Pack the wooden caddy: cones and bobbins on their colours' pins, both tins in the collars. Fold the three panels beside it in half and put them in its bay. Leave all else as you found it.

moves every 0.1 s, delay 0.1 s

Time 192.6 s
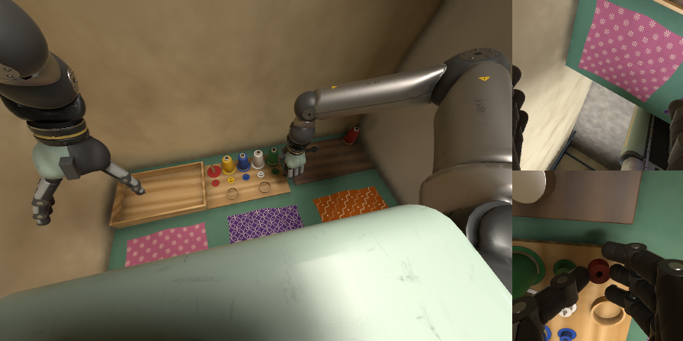C560 R533652337501600500538500408016t500484644i523513645m500518647r477513645e597549328 L417585282477590464582538543126t500576645i523426647m500426647r477426647e393484256 E488560

R459501489500491500500
R458501489500492500500
R457500489500492500500e457499511
R458500489500491500500
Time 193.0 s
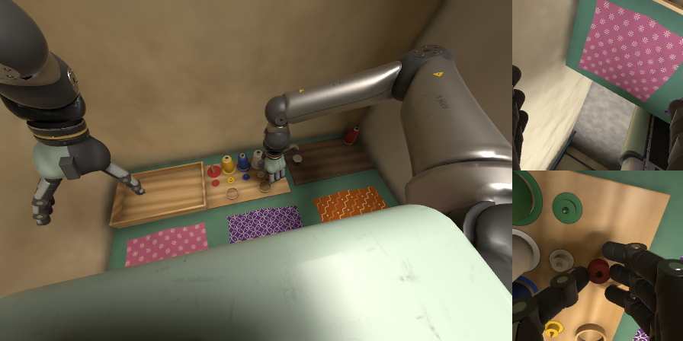C560 R514653332500600500550500413016t500484644i523513645m500518647r477513645e580551334 L417585282477590464582538543126t500576645i523426647m500426647r477426647e393484255 E488560

R458500489500491500500
R457501491500491501500
R458501493501491500500
R458501496501494500500
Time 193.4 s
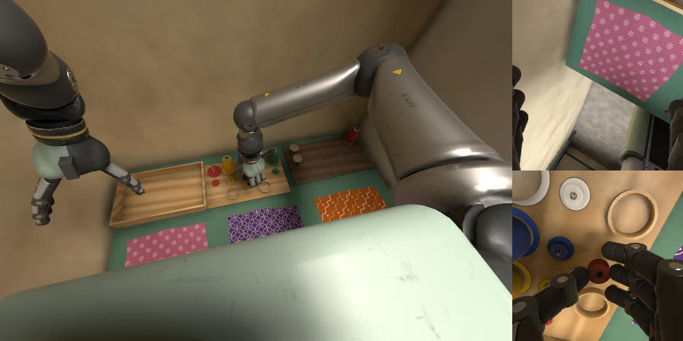C560 R496652328500600500561500421016t500484644i523513645m500518647r477513645e561551337 L417585282477590464582538543126t500576645i523426647m500426647r477426647e393484255 E488560

R458501499500497500500i500499500m500491497r500499500
R459501502
R463501503500499501500
R467501504500499501500
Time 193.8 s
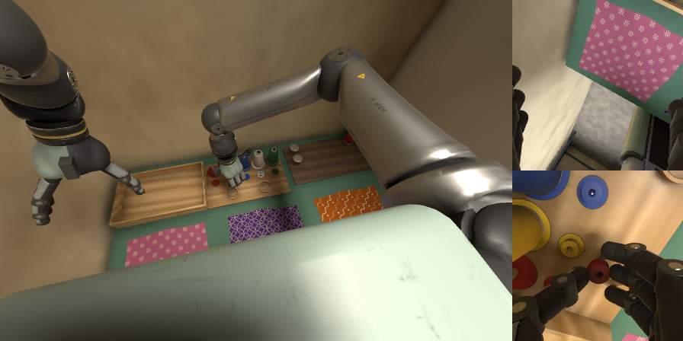C560 R477653328501600500566499425016t500484644i523512645m500518647r477512645e543553335 L417585282477590464582538543126t500576645i523426647m500426647r477426647e393484255 E488560

R470502504500498501500e470493492
R476505504e472489492
R482508503e478495493
R488511502e485504495
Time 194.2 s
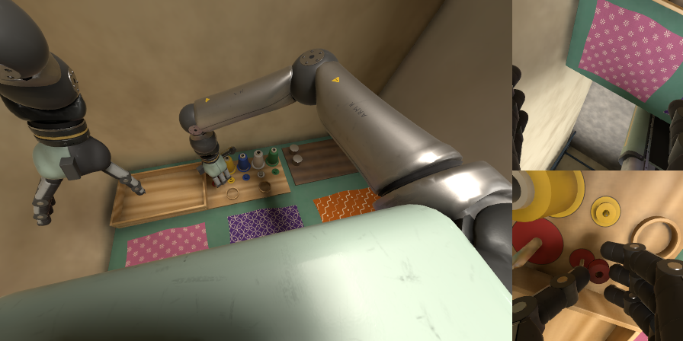C560 R464654330500600500567500426016t500484644i523512645m500518647r477512645e529551332 L417586282477590464582538543126t500576645i523426647m500426647r477426647e393485256 E488560

R493511501501500500500e490508496
R497508500
R499506500
R500503500
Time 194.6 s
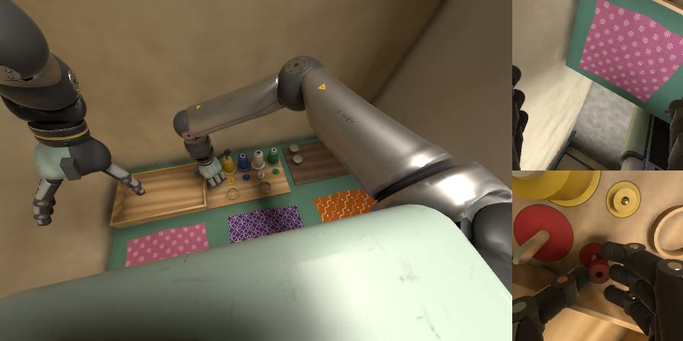C560 R459658331501600500567500426016t500484644i523512645m500518647r477512645e524554330 L417585282477590464582538543126t500576645i523426647m500426647r477426647e393484256 E488560

hold
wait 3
R502501499
hold
R502500500
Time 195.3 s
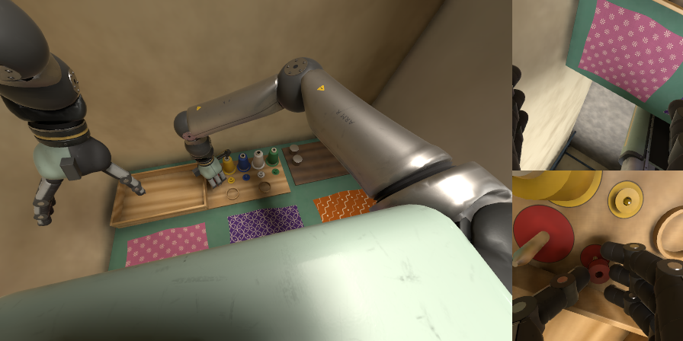C560 R459659331500600501567500426016t500484644i523512645m500518647r477512645e524554330 L417585282477590464582538543126t500576645i523426647m500426647r477426647e393485256 E488560

hold
hold
R500501499
R499502500
